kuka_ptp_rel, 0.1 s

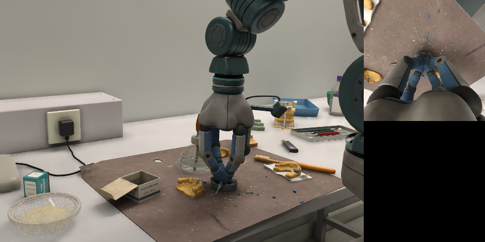R joints 29 -37 9 130 0 41 -74, 494 -41 36, 0 0 -100, 15 99 0, 0, tips 0 -8 158, 9 0 159, 0 8 158, -9 0 158. Torso joints 485. Camera -47 422 311, 81 -54 -24, -55 -83 2

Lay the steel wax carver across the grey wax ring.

SET_thumb({thumb_x 0.0, thumb_y -11.6, thumb_z 5.3})
SET_index({index_x 16.0, index_y 0.0, index_z 8.4})
SET_middle({middle_x 0.0, middle_y 15.6, middle_z 8.4})
SET_ring({ring_x -15.5, ring_y 0.0, ring_z 8.4})
